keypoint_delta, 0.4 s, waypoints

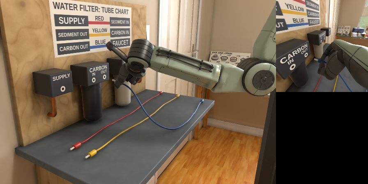R -73 223 859, -51 77 38, 42 -17 89, 2, tips 21 40 129, 25 68 131, 8 55 75, -14 52 67. Base. Camera 1251, 0 29 96, 100 0 0

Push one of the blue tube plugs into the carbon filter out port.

R469485501536515512535515503t501511495i502490494m500499500r500500500 B500500500
